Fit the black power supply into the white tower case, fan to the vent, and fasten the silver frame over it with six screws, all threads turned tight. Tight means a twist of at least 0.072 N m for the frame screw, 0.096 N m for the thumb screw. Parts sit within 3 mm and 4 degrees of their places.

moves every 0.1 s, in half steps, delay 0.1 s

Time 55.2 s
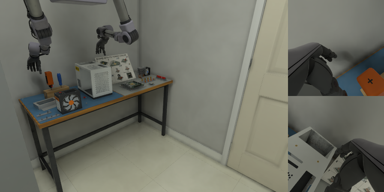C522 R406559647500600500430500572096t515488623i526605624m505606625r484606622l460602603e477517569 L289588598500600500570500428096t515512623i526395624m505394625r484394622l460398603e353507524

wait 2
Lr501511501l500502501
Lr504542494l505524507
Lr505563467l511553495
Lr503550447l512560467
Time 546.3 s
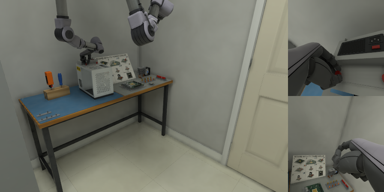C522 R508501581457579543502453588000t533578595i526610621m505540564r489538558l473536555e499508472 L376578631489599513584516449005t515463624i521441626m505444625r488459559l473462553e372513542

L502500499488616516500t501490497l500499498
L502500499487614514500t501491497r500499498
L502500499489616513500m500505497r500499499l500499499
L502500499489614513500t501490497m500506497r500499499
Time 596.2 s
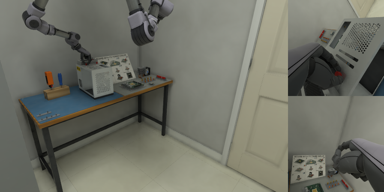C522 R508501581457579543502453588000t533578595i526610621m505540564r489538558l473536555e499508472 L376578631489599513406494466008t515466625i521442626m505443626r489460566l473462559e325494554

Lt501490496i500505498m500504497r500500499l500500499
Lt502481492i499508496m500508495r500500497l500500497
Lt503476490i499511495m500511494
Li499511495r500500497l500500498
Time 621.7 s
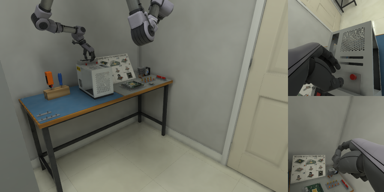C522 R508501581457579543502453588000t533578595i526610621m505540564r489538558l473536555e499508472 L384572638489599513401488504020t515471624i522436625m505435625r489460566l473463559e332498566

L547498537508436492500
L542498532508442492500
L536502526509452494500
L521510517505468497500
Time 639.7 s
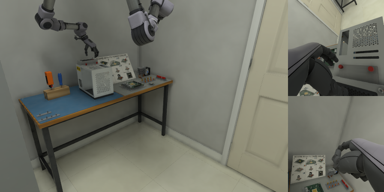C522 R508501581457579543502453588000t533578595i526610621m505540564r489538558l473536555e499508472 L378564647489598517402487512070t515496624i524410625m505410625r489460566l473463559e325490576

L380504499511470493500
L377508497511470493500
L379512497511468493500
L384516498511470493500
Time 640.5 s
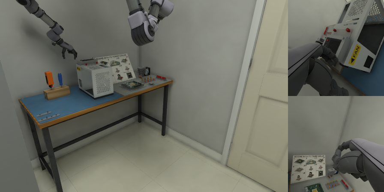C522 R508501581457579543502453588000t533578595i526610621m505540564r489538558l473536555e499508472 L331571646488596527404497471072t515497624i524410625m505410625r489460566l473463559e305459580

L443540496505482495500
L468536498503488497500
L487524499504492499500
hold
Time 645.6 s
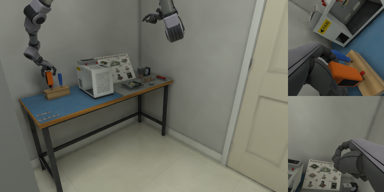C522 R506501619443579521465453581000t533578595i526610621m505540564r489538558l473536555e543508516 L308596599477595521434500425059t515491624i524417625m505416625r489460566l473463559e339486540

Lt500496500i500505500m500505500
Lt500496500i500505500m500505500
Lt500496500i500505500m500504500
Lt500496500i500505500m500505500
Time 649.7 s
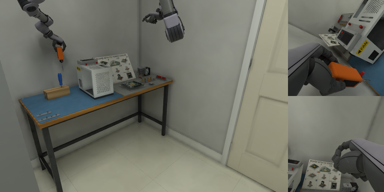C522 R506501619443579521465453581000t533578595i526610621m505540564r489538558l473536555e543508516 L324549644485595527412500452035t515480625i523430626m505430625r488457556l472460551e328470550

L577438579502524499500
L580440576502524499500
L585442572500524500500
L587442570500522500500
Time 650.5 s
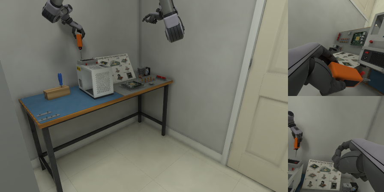C522 R506501619443579521465453581000t533578595i526610621m505540564r489538558l473536555e543508516 L360526672494595531402499483035t516480625i523430626m505430625r488457556l472460551e351485577

L602466516500520500500
L586480498500516500500
L559496488499510498500
L532506489499506498500
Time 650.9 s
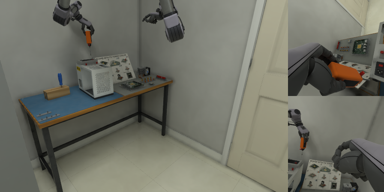C522 R506501619443579521465453581000t533578595i526610621m505540564r489538558l473536555e543508516 L378522673498595531400500495035t516480625i523430626m505430625r488457556l472460551e361490582

L513506494
L507504496
hold
L502500499
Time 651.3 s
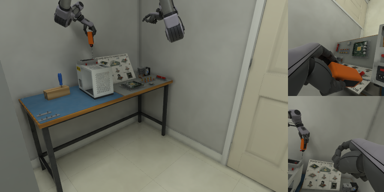C522 R506501619443579521465453581000t533578595i526610621m505540564r489538558l473536555e543508516 L380523672498595531400500496035t516480625i523430626m505430625r488457556l472460551e362491581

hold
hold
hold
L499506502499500502500
L497514503495502503500
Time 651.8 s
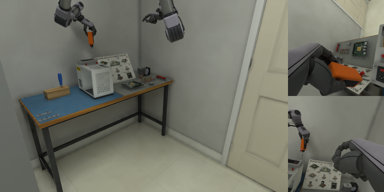C522 R506501619443579521465453581000t533578595i526610621m505540564r489538558l473536555e543508516 L380523672498595530400499496035t516480625i523430626m505430625r488457555l472460551e362491582

L499514502
L499508502498500501500
L500508500
L500508500
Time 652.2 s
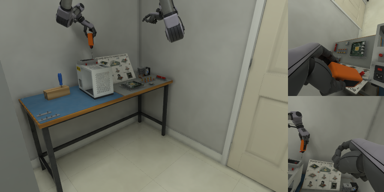C522 R506501619443579521465453581000t533578595i526610621m505540564r489538558l473536555e543508516 L380526673498596528400499496035t516480625i523430626m505430625r488457556l472460551e364491583

L500510500
L499512498
L499512498
L499512496
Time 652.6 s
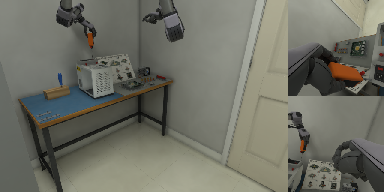C522 R506501619443579521465453581000t533578595i526610621m505540564r489538558l473536555e543508516 L380526673498596529400499496035t515480625i523430626m505430625r488457556l472460551e364491583

hold
hold
hold
L501514496
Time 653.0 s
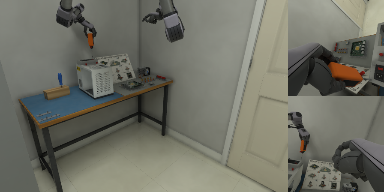C522 R506501619443579521465453581000t533578595i526610621m505540564r489538558l473536555e543508516 L380526673498596529400499496035t515480625i523430626m505430625r488457556l472460551e364491583

hold
hold
hold
hold
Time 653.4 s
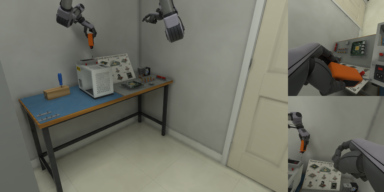C522 R506501619443579521465453581000t533578595i526610621m505540564r489538558l473536555e543508516 L380527673498596529400499496035t515480625i523430626m505430625r488457556l472460551e364491583

L499512496
hold
hold
hold
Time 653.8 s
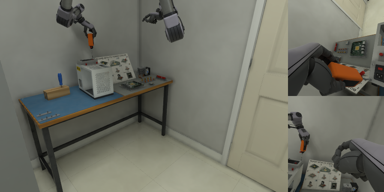C522 R506501619443579521465453581000t533578595i526610621m505540564r489538558l473536555e543508516 L380527673498596529400499496035t515480625i523430626m505430625r488457556l472460551e364491583

hold
hold
hold
L499512496
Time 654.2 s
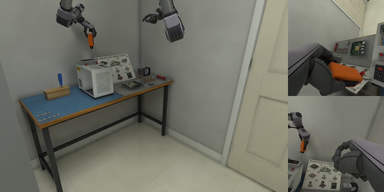C522 R506501619443579521465453581000t533578595i526610621m505540564r489538558l473536555e543508516 L380527673498596529400499496035t515480625i523430626m505430625r488457556l472460551e364491583

hold
hold
L501512496
hold
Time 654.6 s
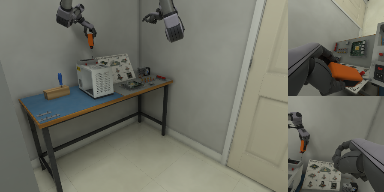C522 R506501619443579521465453581000t533578595i526610621m505540564r489538558l473536555e543508516 L380527673498596529400499496035t515480625i523430626m505430625r488457556l472460551e364491583

hold
hold
L499512496
hold
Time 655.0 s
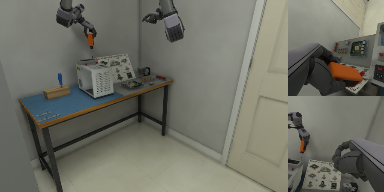C522 R506501619443579521465453581000t533578595i526610621m505540564r489538558l473536555e543508516 L380527673498596529400499496035t515480625i523430626m505430625r488457556l472460551e364491583

hold
hold
hold
hold
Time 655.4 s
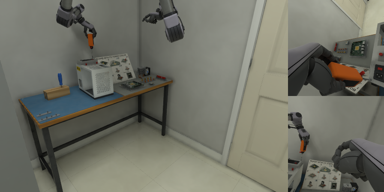C522 R506501619443579521465453581000t533578595i526610621m505540564r489538558l473536555e543508516 L380527673498596529400499496035t515480625i523430626m505430625r488457556l472460551e364491583

hold
hold
hold
hold
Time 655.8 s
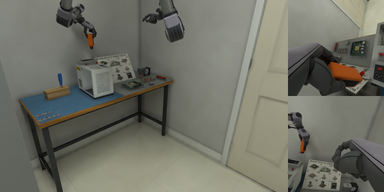C522 R506501619443579521465453581000t533578595i526610621m505540564r489538558l473536555e543508516 L380527673497596529400499496035t516480625i523430626m505430625r488457556l472460551e364491583

Lt504455481m500522490
L501512496
hold
hold
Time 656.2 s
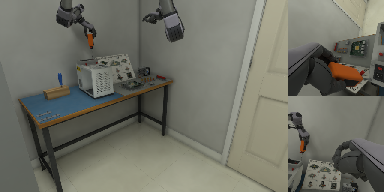C522 R506501619443579521465453581000t533578595i526610621m505540564r489538558l473536555e543508516 L379527673497596529400498495035t517480625i523430626m505431625r488457556l472460551e364492582

hold
hold
hold
Lt497456481i498528490m500520491
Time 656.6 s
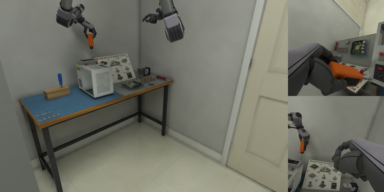C522 R506501619443579521465453581000t533578595i526610621m505540564r489538558l473536555e543508516 L379527673496596529400498494034t522479624i523428626m505432625r488457556l472460551e365492582

hold
hold
L501510496498498499500t495456482
L503508495499492498500
L503504495500488500500
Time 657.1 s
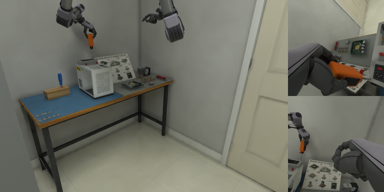C522 R506501619443579521465453581000t533578595i526610621m505540564r489538558l473536555e543508516 L379527673495596528401498490035t519480624i523429626m505431625r488457556l472460551e364492581

L501502498500488500500
L502500499499486498500
L502496499500488500500
L500494500500490500500
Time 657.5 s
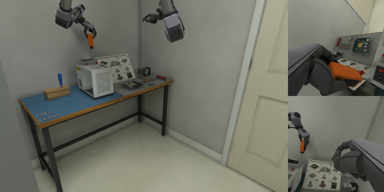C522 R506501619443579521465453581000t533578595i526610621m505540564r489538558l473536555e543508516 L380527673493596528402499480035t516480624i523429626m505430625r488457556l472460551e364494579

L501490502500490500500
L499486502
L501482502
L499476502i498525491m500522490
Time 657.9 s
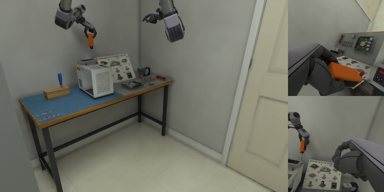C522 R506501619443579521465453581000t533578595i526610621m505540564r489538558l473536555e543508516 L380527672492596527403499474035t514480624i523430626m505430625r488457556l472460551e364494578

L499470502t506454480
hold
L501498498t512455481i498524492
hold
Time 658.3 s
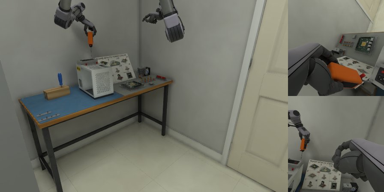C522 R506501619443579521465453581000t533578595i526610621m505540564r489538558l473536555e543508516 L380523673492596527403499475035t511480624i522430625m505429625r488457556l472460551e363493578

hold
L497490495500492500500
L495482489500484500500
L488478472500472500500
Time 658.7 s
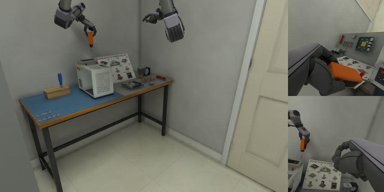C522 R506501619443579521465453581000t533578595i526610621m505540564r489538558l473536555e543508516 L379522672490596527405498470035t514480624i523430626m505430625r488457556l472460551e361494576

L482480455500462500500
L475484438498452501500
L474486432500446500500
L473490429500442500500
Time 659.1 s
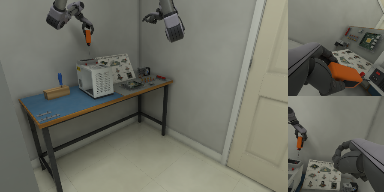C522 R506501619443579521465453581000t533578595i526610621m505540564r489538558l473536555e543508516 L375518660482596522419498441035t514480624i523430626m505430625r488457556l472460551e351493561

L472494427500442500500
L473500429499442498500
L473504431499444498500
L475508438500448500500
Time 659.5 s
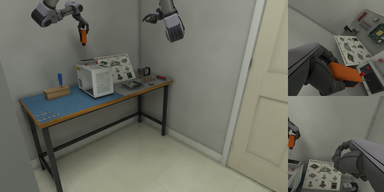C522 R506501619443579521465453581000t533578595i526610621m505540564r489538558l473536555e543508516 L369518647476596514445498416035t514480624i523430626m505430625r488457556l472460551e341488544

L478512448500454500500
L487516466500470500500
L492518484498484501500
L497514497498492501500t505454480i498525491m500521491
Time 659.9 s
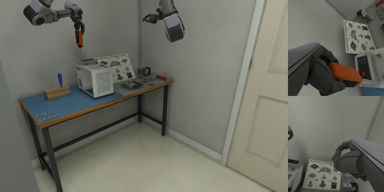C522 R506501619443579521465453581000t533578595i526610621m505540564r489538558l473536555e543508516 L366521637473596507471499404035t514480624i523430626m505430625r488457555l472460551e341489536

L500508500500496500500
L500502500
hold
hold
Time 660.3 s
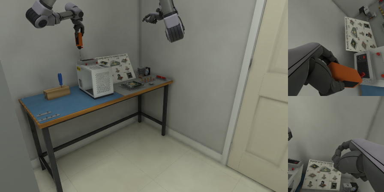C522 R506501619443579521465453581000t533578595i526610621m505540564r489538558l473536555e543508516 L366523637473596506473499404035t513480624i523430626m505430625r488457555l472460551e343491536

L501508502502500499500
L501516502504500499500
L502516501504500499500
L501510502
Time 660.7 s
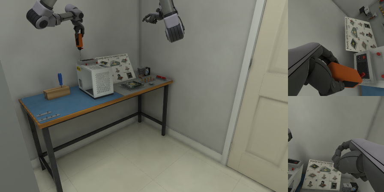C522 R506501619443579521465453581000t533578595i526610621m505540564r489538558l473536555e543508516 L366526637473596508473501404035t513480624i523430626m505430625r488457555l472460551e345493534

L501508502
L500510500
L500510500
L499512498
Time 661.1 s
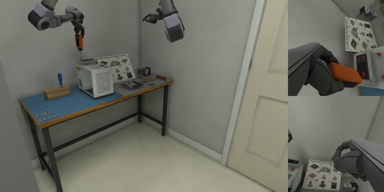C522 R506501619443579521465453581000t533578595i526610621m505540564r489538558l473536555e543508516 L366527638473596509473501404035t511480624i522430625m505429625r488457555l472460551e347494534

L499512498t509454481m500522491
hold
L499512496
hold
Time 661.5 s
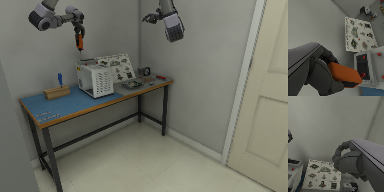C522 R506501619443579521465453581000t533578595i526610621m505540564r489538558l473536555e543508516 L366527638473596509472501404035t512480624i522430625m505429625r488457555l472460551e348495534

hold
L499512496
hold
hold
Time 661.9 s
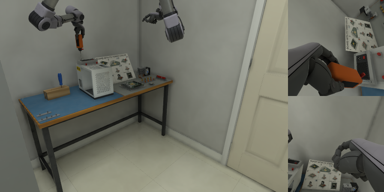C522 R506501619443579521465453581000t533578595i526610621m505540564r489538558l473536555e543508516 L366527638473596509472501404035t512480624i522430625m505430625r488457556l472460551e348495534

hold
Lt510454481
L499512496
hold
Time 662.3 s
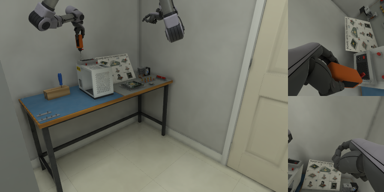C522 R506501619443579521465453581000t533578595i526610621m505540564r489538558l473536555e543508516 L366527638473596509472501404035t513480624i523430625m505430625r488457555l472460551e348495534

hold
hold
hold
hold
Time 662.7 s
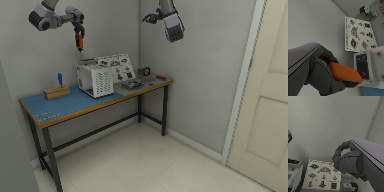C522 R506501619443579521465453581000t533578595i526610621m505540564r489538558l473536555e543508516 L366527638473596509472501404035t513480624i523430625m505430625r488457555l472460551e348495534

hold
hold
L501512498
hold
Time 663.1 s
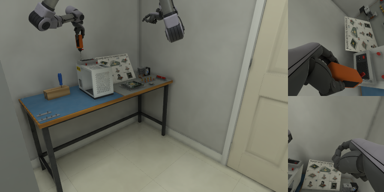C522 R506501619443579521465453581000t533578595i526610621m505540564r489538558l473536555e543508516 L366527638473596509472501404035t514480624i523430625m505430625r488457555l472460551e348495534

hold
hold
hold
hold
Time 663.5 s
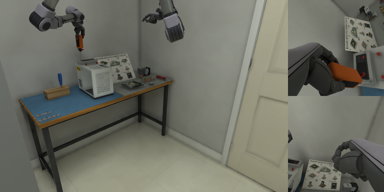C522 R506501619443579521465453581000t533578595i526610621m505540564r489538558l473536555e543508516 L366527638473596509473501404035t514480624i523430625m505430625r488457555l472460551e349495534

hold
L499512496
hold
hold
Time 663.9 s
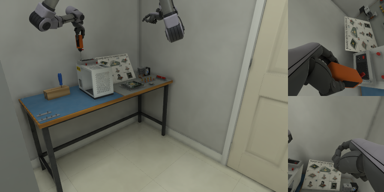C522 R506501619443579521465453581000t533578595i526610621m505540564r489538558l473536555e543508516 L366527637473596509473501404035t514480624i523430625m505430625r488457555l472460551e349495534

hold
hold
hold
hold
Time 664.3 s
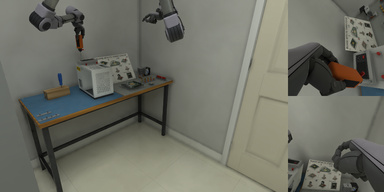C522 R506501619443579521465453581000t533578595i526610621m505540564r489538558l473536555e543508516 L366527637472596508473501404035t517480624i523430625m505431625r488457555l472460551e349495534

hold
Lt503454480m500519491
hold
Lt499454481m500518492
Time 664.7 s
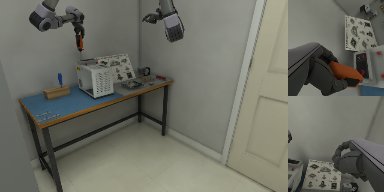C522 R506501619443579521465453581000t533578595i526610621m505540564r489538558l473536555e543508516 L365527637472596508474500403034t522480624i523428626m505432625r488457555l472460551e349495534

hold
Lt495455481i498528490
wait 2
Lt494455481
hold
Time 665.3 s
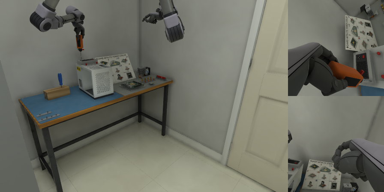C522 R506501619443579521465453581000t533578595i526610621m505540564r489538558l473536555e543508516 L366527637472596507475500403035t521480624i523428626m505432625r488457556l472460551e349496534

hold
L500510500502496499500t493455481
L500508500502488499500
L500506500502484499500
L500504500500484500500
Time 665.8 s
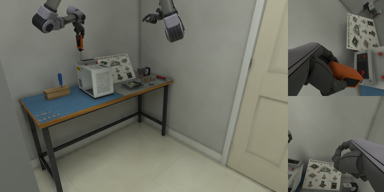C522 R506501619443579521465453581000t533578595i526610621m505540564r489538558l473536555e543508516 L366527637472596506483501402035t517479624i523428626m505430625r488457555l472460551e355500534

L501502502500484500500
L499498502500484500500t498456482i498527491m500522491
L498496501500486500500
L498492501500488500500
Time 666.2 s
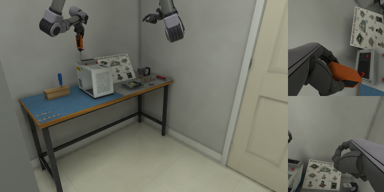C522 R506501619443579521465453581000t533578595i526610621m505540564r489538558l473536555e543508516 L366527637472596502498501400035t511480624i523430626m505429625r488457555l472460551e362504536

L500488500498492501500
L500482500
L498476501t505455482i498524492
L499472502t510454481
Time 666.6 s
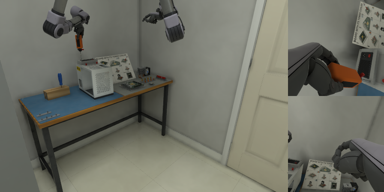C522 R506501619443579521465453581000t533578595i526610621m505540564r489538558l473536555e543508516 L366527637472596500502501400035t510480624i523430626m505429625r488457555l472460551e363505537

L501476502
hold
hold
hold
